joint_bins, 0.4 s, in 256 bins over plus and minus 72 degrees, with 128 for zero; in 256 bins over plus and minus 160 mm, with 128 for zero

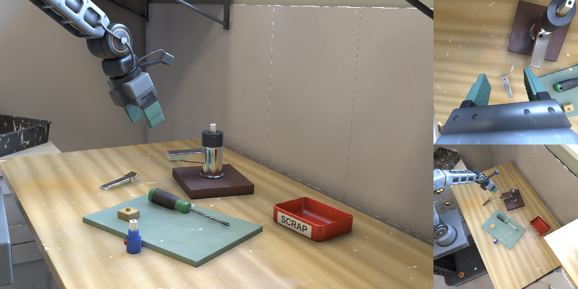R joints -22 8 118 -7 27 10, 487 166 1002, 44 12 -89, 29 -96 1, 64. Torso joints 468. Camera 154 -977 1244, 39 89 -25, 92 -40 2

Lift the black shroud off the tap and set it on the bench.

145 141 109 135 124 116 174 128
